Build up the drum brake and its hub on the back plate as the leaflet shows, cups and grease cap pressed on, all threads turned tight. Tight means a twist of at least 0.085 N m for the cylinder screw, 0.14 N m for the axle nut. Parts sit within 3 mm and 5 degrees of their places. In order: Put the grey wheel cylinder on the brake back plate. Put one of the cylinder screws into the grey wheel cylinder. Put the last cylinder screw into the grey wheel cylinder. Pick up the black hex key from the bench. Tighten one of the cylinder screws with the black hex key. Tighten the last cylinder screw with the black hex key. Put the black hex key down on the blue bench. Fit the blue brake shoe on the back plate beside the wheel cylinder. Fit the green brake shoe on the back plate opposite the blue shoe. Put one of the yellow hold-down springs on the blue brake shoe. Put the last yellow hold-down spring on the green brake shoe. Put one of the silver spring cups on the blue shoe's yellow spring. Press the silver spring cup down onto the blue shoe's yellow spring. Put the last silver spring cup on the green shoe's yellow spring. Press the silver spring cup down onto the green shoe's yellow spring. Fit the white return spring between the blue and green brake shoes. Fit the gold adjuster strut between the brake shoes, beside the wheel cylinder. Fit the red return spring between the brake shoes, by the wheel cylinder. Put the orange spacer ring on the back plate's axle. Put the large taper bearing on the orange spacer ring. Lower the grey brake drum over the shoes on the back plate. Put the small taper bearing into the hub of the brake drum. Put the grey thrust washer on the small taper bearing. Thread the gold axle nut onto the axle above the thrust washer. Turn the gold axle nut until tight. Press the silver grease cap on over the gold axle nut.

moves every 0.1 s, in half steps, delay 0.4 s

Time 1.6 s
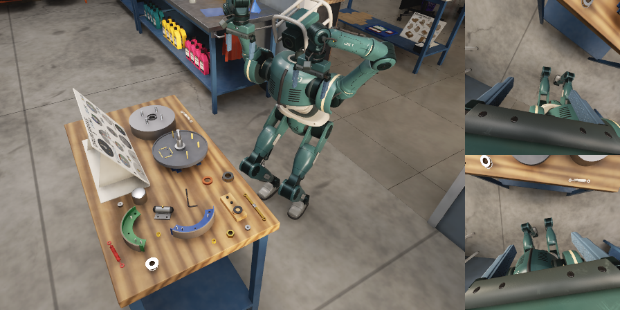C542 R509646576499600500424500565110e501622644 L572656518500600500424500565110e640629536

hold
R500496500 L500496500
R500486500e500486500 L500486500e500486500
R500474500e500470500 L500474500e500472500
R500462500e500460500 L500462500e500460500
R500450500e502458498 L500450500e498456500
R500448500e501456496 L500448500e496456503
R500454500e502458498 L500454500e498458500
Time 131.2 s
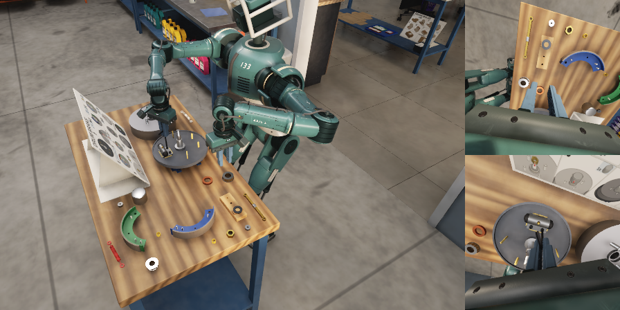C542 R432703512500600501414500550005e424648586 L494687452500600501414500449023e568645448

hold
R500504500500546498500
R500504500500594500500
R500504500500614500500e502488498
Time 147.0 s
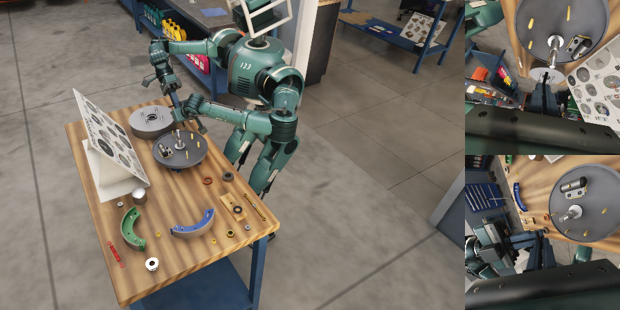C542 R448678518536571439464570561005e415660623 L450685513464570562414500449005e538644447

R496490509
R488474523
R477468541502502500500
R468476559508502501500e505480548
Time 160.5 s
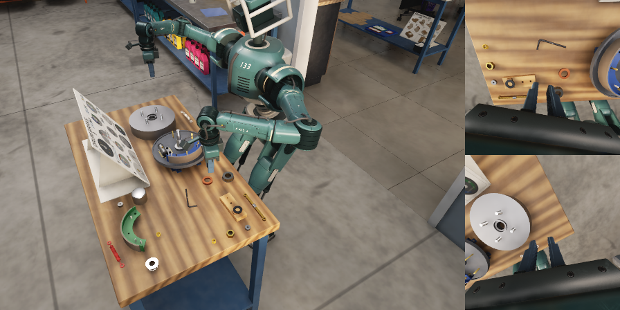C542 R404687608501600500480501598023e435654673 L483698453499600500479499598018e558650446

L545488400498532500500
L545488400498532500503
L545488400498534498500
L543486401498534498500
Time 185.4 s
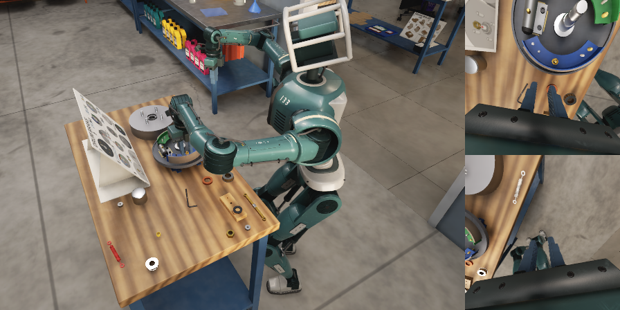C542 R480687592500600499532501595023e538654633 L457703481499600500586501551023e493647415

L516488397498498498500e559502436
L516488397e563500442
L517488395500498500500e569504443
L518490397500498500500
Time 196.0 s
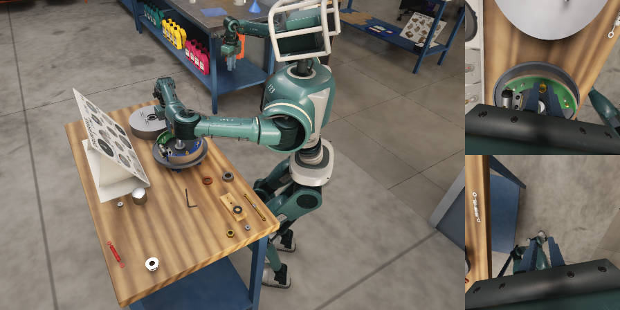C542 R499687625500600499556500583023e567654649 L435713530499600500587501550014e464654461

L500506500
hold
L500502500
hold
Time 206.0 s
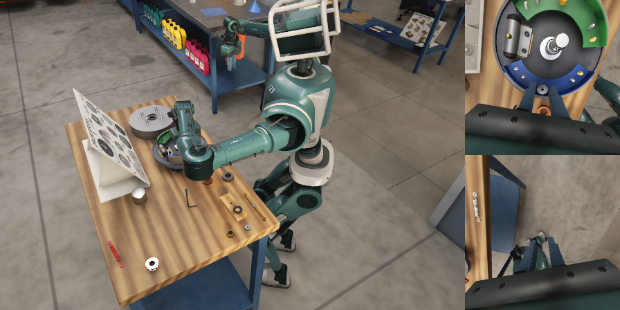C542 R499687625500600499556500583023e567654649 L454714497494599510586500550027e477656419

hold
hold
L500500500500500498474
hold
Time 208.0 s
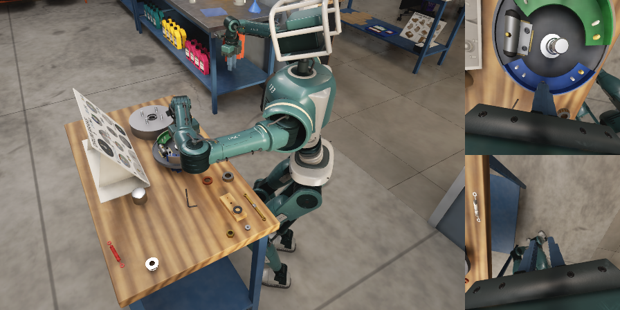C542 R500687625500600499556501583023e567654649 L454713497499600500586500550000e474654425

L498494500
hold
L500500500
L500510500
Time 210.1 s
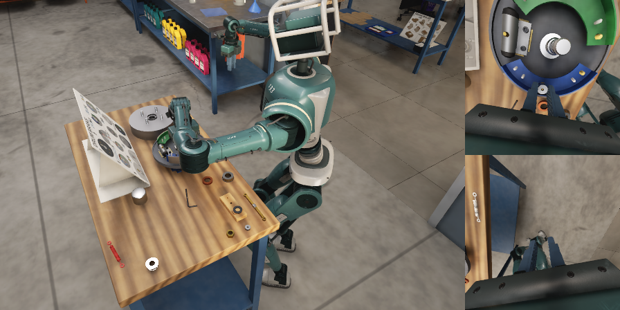C542 R499687625500600499556500583023e567654649 L454714497501600500586499550019e474654425

R486502444500512500503 L500492498500500500508
R479502416500518500500 L501474492
R474502403500522500500 L499458482
R471502398500524500500 L498450456
R470502394500524500500e418482476 L497450427
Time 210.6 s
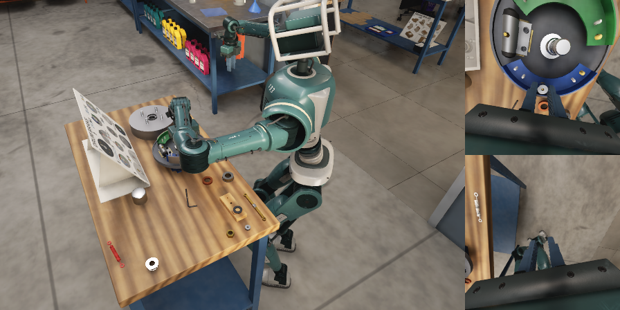C542 R499687622500600499558500581023e566654649 L454714497500600500586500550026e474654425

R472502391500524500500e413484469 L496450411
R472500393500524500503e412486461 L495454407
R472502393498524500500e410486451 L495456405
R470502394500526500503e413486447 L497460405
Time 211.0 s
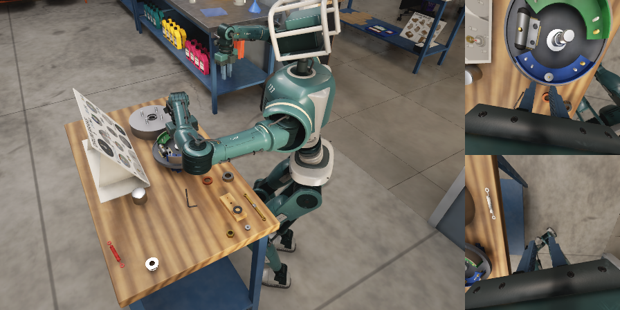C542 R493688601500600500571500571026e552653647 L454705490500600500586500550027e476651421

R470502394500526500500e415482438 L497462407500500500500
R470504394500524500500 L496464413
R472502393498524500500 L495470430
R473502395498524500503 L497480452
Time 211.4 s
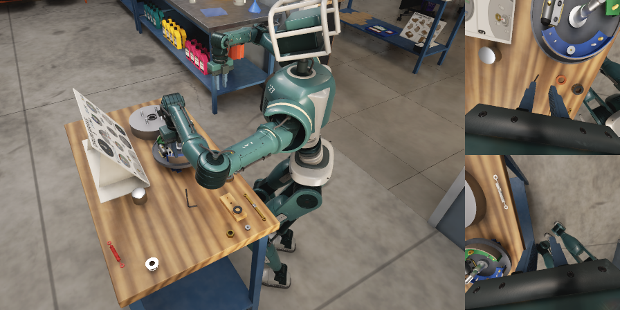C542 R487688578500600500582500557030e533649638 L453695470500600500587499550027e488650406

R471502398500524500500 L498490476
R471502396500524500500 L499496492
R470502394500524502500 L500500498
R471502396500524502503
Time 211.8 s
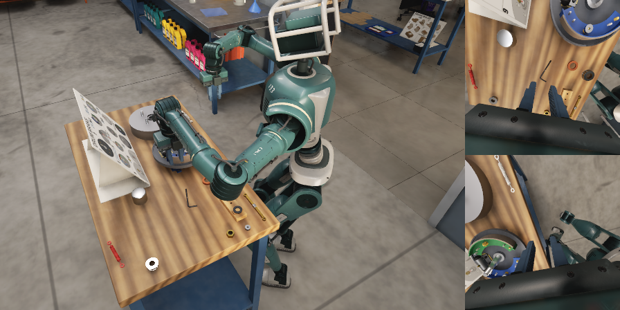C542 R481688554501600500591500541033e515646623 L453688453500600501587499550027e498651397

R471502396498522502500
R472502401498522500500
R477502421500518500500
R484502444500512502500
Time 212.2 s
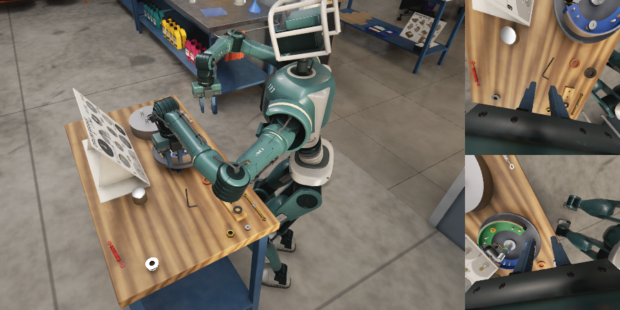C542 R474689532501600501597499524036e502644603 L452687451500600500587499550027e500651396

R491500471498506502500
hold
hold
hold
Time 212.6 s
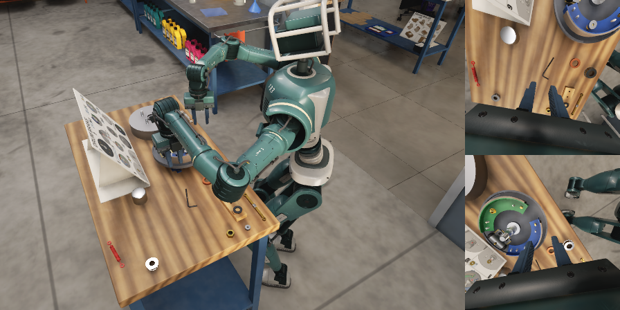C542 R469690512501600501600499509036e497643583 L452687451501600500586499550027e500651396

hold
hold
hold
hold
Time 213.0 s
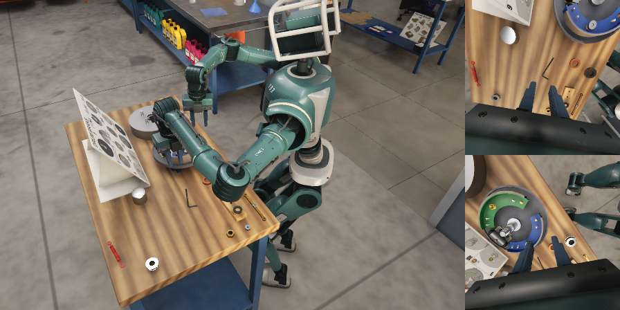C542 R469689510500600500600500508036e496642579 L452687451501600500586499550027e500651396

R498500500
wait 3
B498502505
B491508518
R502498498 B483516535
B475523550
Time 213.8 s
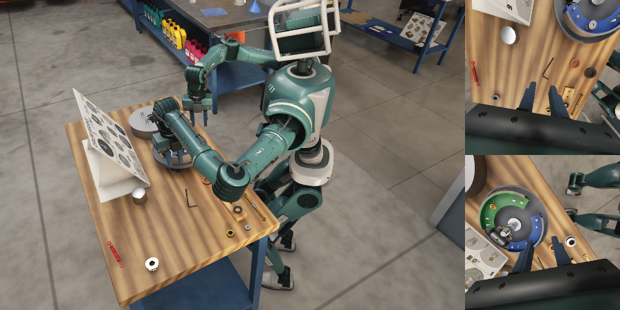C542 R468689510500600500600500508036e496642580 L452687451501600500586499550027e500651396

B470527559
B470527560
R500500502 B473524554
B480518541
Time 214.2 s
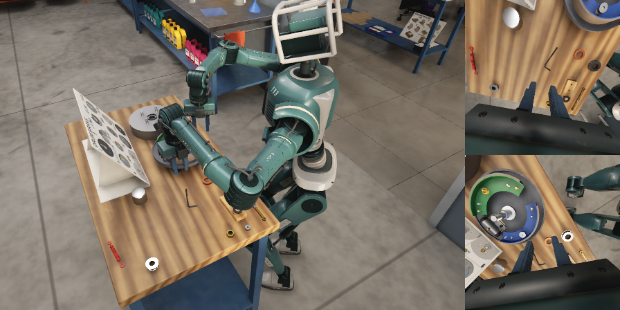C542 R472689498500600499599500515036e495643572 L460687438501600500583499556027e508651389

B489511523
B496505510
B496507513
B491514526
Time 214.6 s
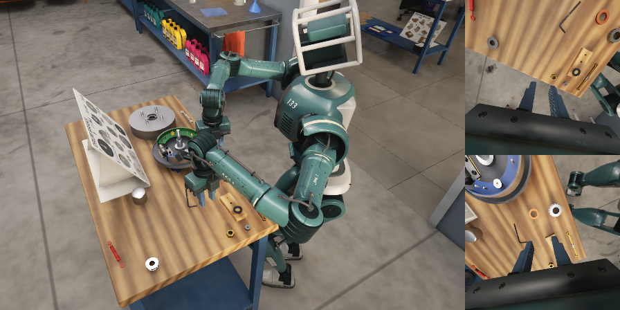C542 R486689468500600500595500531036e496642545 L484687407500600501572499569027e540651367

B485523540
B481528549
B480530553
B481529551
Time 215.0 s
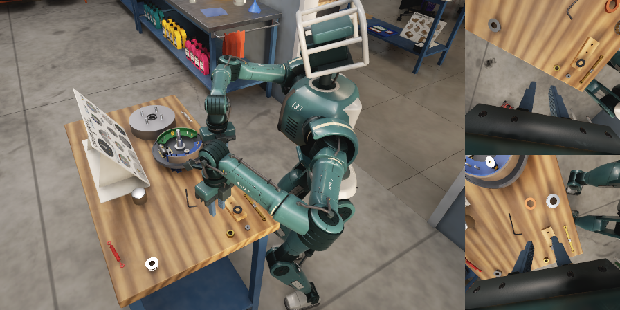C542 R489689460500600500593500536036e497642536 L491687400501600500569500573027e551651361

B483526546
B487520536
B492512522
hold
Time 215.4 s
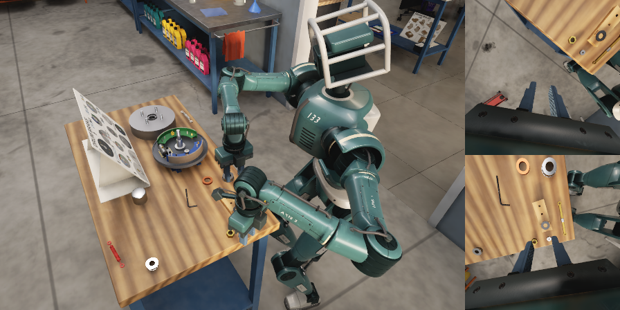C542 R504689435500600500587500549036e499642513 L514687375500600501557499582027e577651347

hold
hold
hold
hold
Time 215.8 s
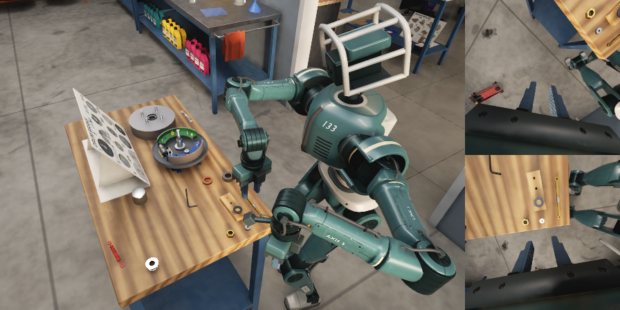C542 R515689420500600500582500557036e504642494 L531687361500600501549499587027e599651338

hold
hold
R500526500
R500554500
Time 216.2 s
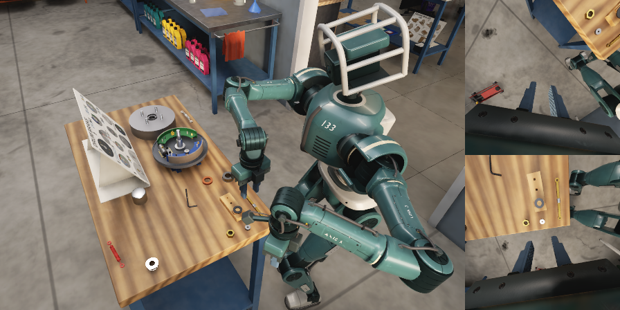C542 R515689421500600500582500557036e504642495 L530687362500600501550499587027e599651338

R500582502
R500596502
R502604502
R502598500
R500580500
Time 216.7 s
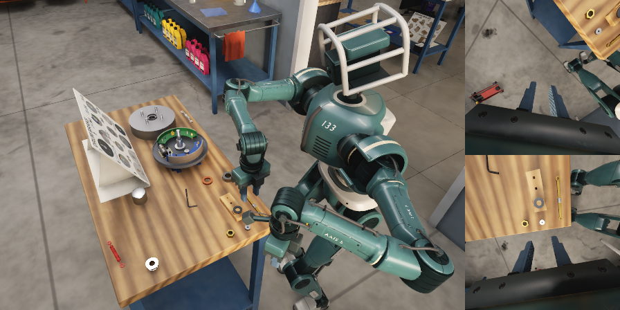C542 R515695420500600500582500557036e503645495 L530687362500600501550499587027e599651338

R500558500
R500530500
hold
hold
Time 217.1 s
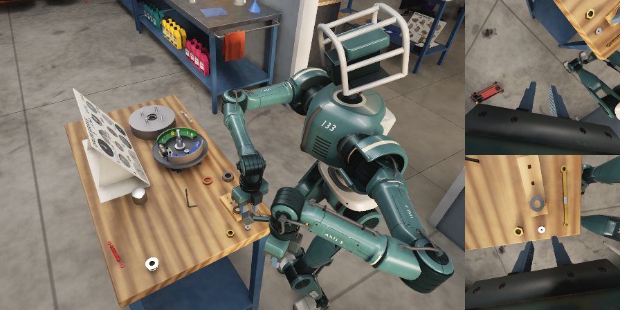C542 R515716421500600500582500557036e502656494 L530687362500600501550499587027e599651338

hold
hold
hold
R500524500500502500500
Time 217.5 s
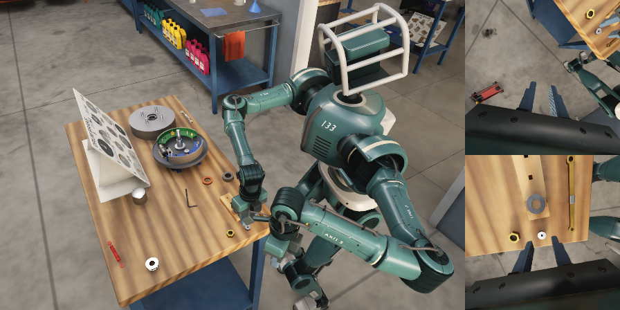C542 R515724421500600500582500557036e502660494 L530687362500600501550499587027e599651338

R498546500
R500552500
R498542498
R500524500
hold
R500500500
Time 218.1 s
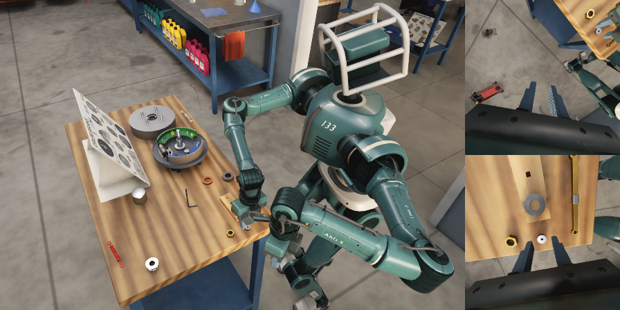C542 R514730421500600500583500556036e502663494 L530687362500600501550499587027e599651338

hold
R500500500500500500464
hold
hold
hold
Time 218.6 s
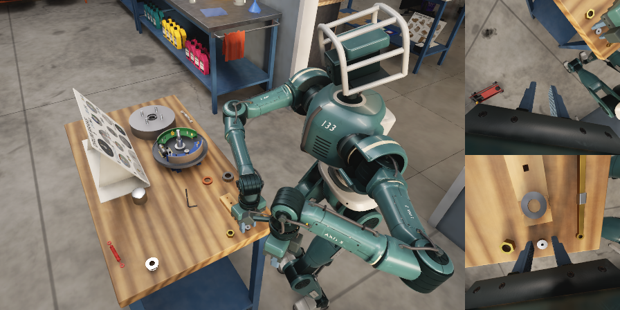C542 R514735420500600500583500556036e503666493 L530687362500600501550499587027e599651338

hold
hold
hold
hold
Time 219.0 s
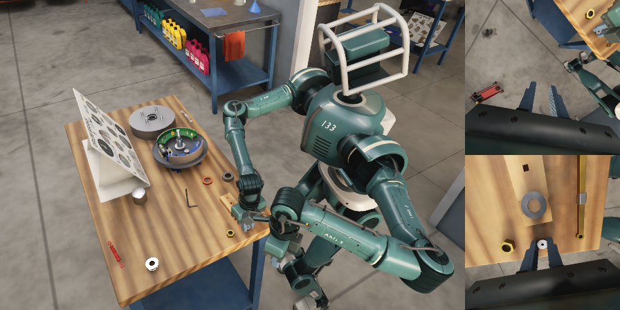C542 R514735421500600500583500556018e503666493 L530687362500600501550499587027e599651338

R495474505
R488448514
R473436540500502500500
R457440565
R443448578
R440460584502502500500
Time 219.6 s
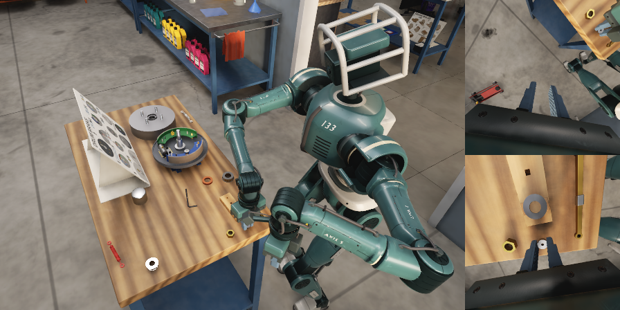C542 R514731421500600500583500556018e502665494 L530687362500600501550499587027e599651338

R439466586
R439470586
R437472589
R437472589500502500500
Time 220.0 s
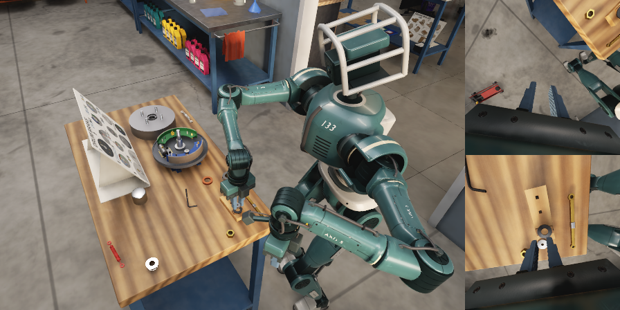C542 R504719435500600499584500555018e498657508 L530687362500600501550499587027e599651338

R437472589
R437472587502502500500
R437472587
R437472589
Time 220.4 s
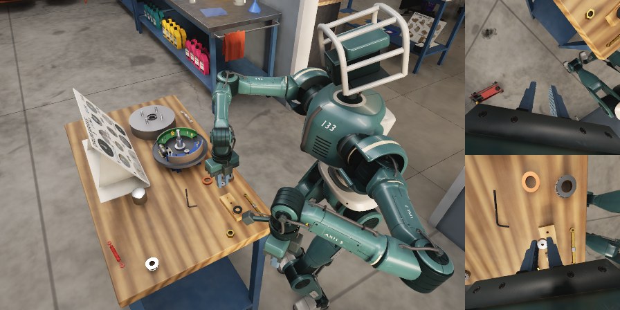C542 R490712454500600500584500554018e496654527 L530687362500600501550499587027e599651338

R435472591500502500500
R437472589
R437472587e518484543
R437472587500502502500
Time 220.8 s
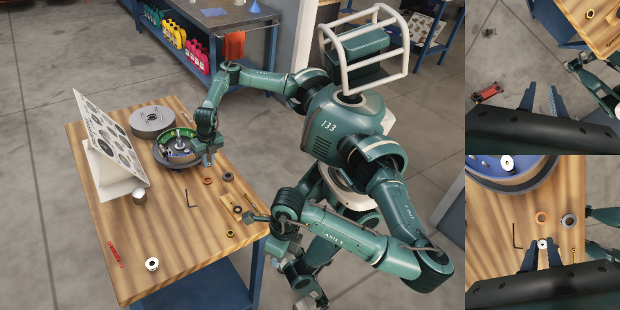C542 R477706473500600500585500553018e498652543 L530687362500600501550499587027e599651338

R437472589
R437472589
R435474591502502500500
R435478589
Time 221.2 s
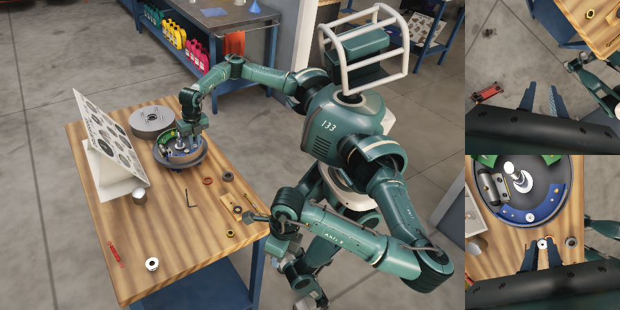C542 R463700493500600500585500552018e502650555 L530687362500600501550499587027e599651338

R435492589
R439512586500502502500
R452546570
R463574552502502502500
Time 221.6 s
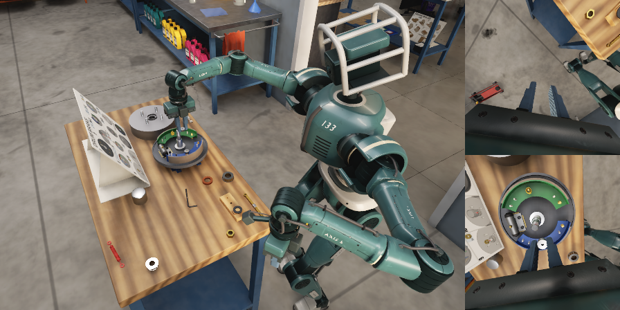C542 R449694512501600500586500551018e505648561 L530687362500600501550499587027e599651338

R479576530502502502500
R492560512
R498534502
hold
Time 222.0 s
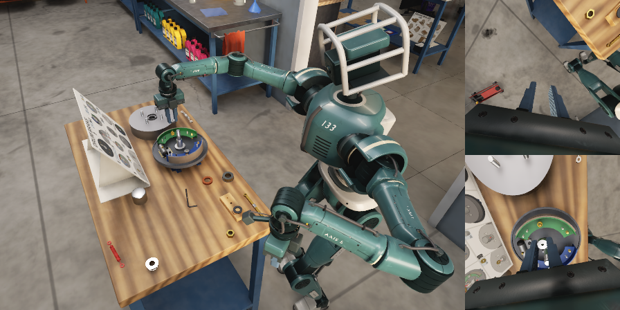C542 R438699528500600500586500550018e505650562 L530687362500600501550499587027e599651338

hold
hold
hold
R502500498
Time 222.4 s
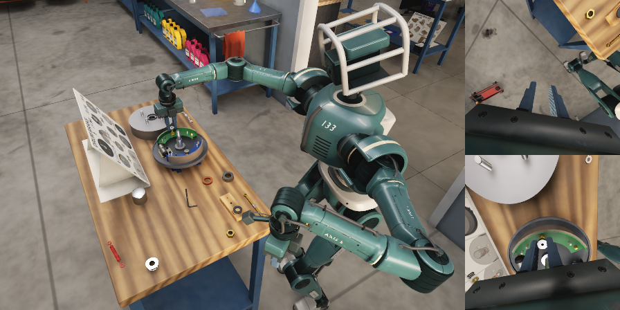C542 R435710531500600500587500550018e504655561 L530687362500600501550499587027e599651338

R502504498
R502508498
R502514500
R500516500
R500516500
hold
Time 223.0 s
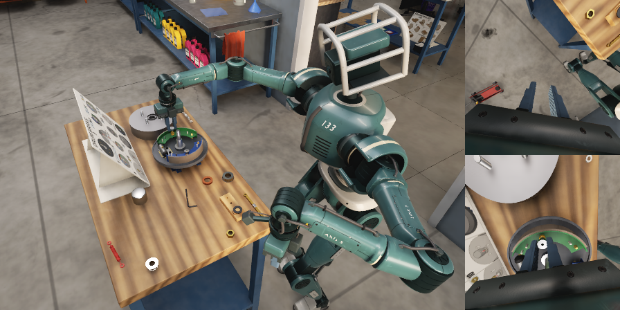C542 R436710531500600500587500550018e504656562 L530687362500600501550499587027e599651338

hold
hold
R500502500500500498510
R500498500500500498509
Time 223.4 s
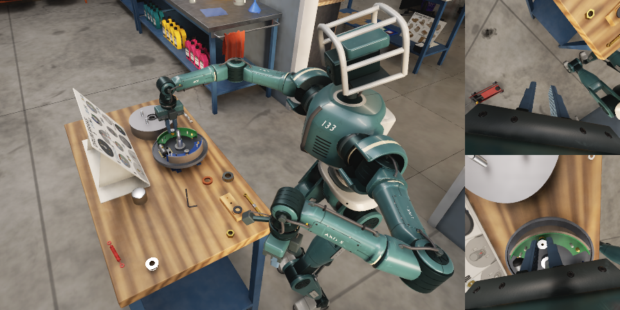C542 R436713531500600500587500550018e504657562 L530687362500600501550499587027e599651338

R500490500
R500482500
R500486500
R500494500
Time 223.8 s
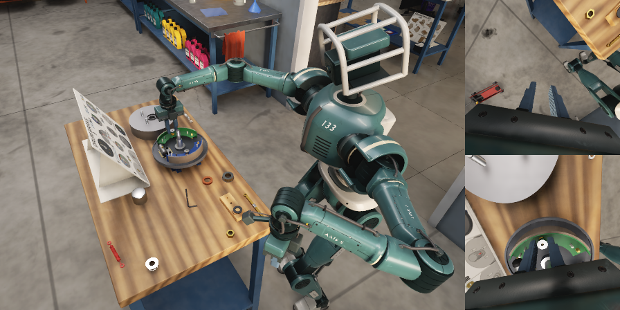C542 R436713531500600500587500550026e504657562 L530687362500600501550499587027e599651338

hold
R500498500500500500473
hold
hold
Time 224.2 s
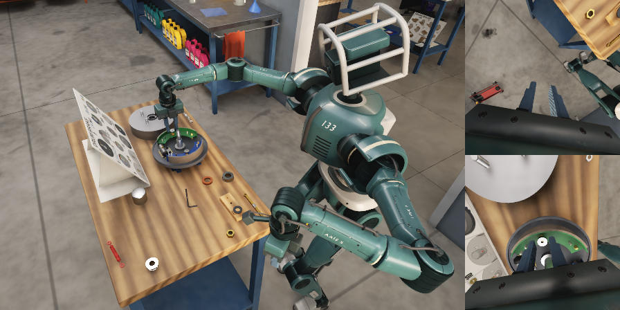C542 R436711531500600500587500550027e504656561 L530687362500600501550499587027e599651338

hold
hold
hold
R500502500
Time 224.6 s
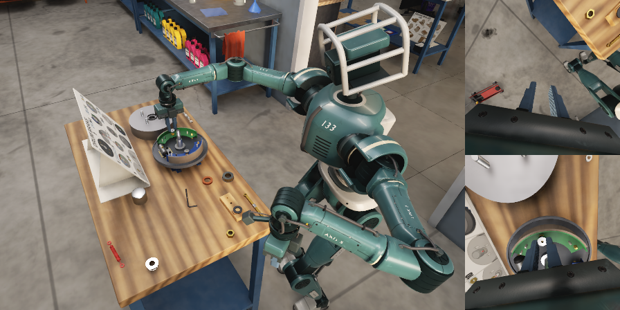C542 R436711531500600500587500550011e504656561 L530687362500600501550499587027e599651338

R500506500
R500512500
R500516500
R500520500
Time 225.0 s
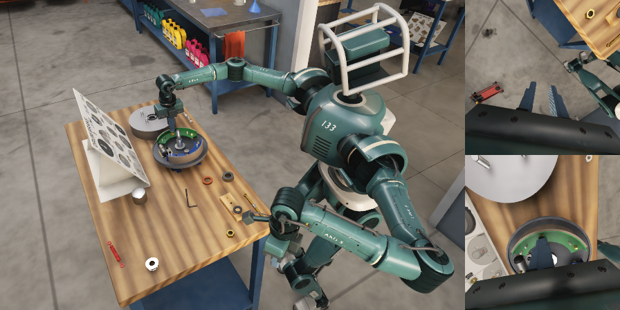C542 R436711531500600500587500550000e504656561 L530687362500600501550499587027e599651338

R500526500
R500530500
hold
R500526500500500498500
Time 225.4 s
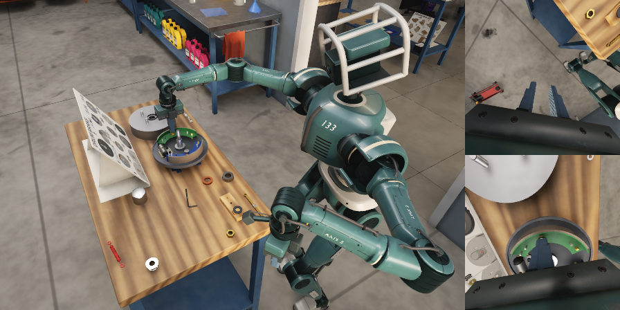C542 R436712531500600500587500550000e504656561 L530687362500600501550499587027e599651338

R500514500
R500500500500500498527
R500496500
hold
hold
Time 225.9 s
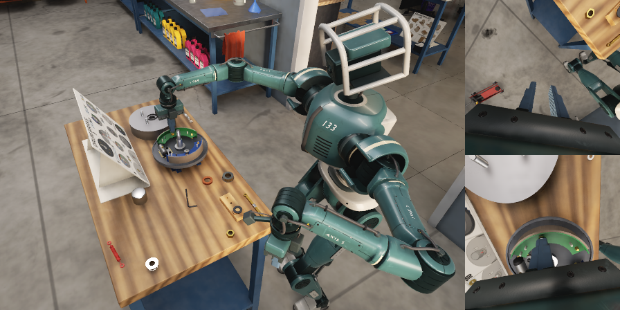C542 R436712531499600500587500549000e504657562 L531687362500600501550499587027e599651338

hold
R500508500
R500516500
R500514500
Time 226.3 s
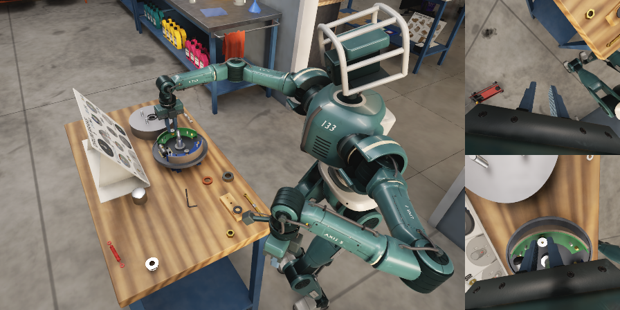C542 R436712531500600500587500549024e504656562 L530687362500600501550499587027e599651338

hold
hold
R500500500500500500473
hold
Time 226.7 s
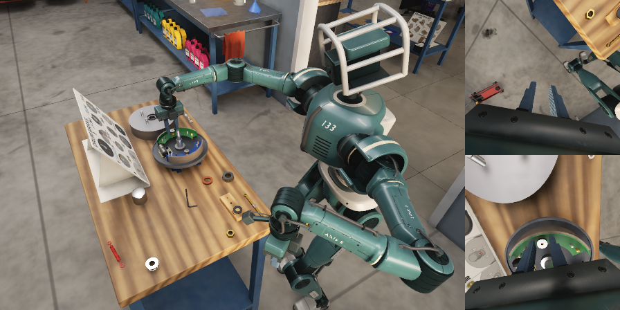C542 R436714531500600500587500549027e504657562 L530687362500600501550499587027e599651338

hold
hold
hold
R500496500
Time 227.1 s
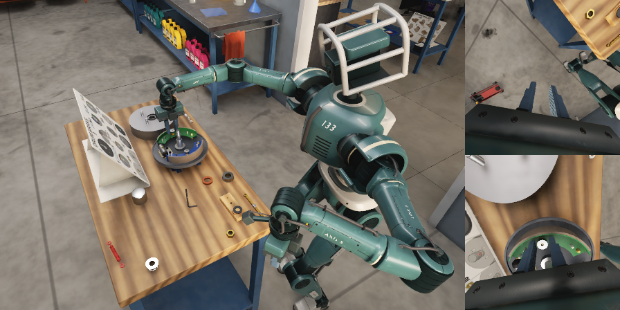C542 R436714531500600500587500549021e504657562 L530687362500600501550499587027e599651338

R500494500
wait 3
R500494500500500500510
R500494500500500502509
hold
hold
R501492504
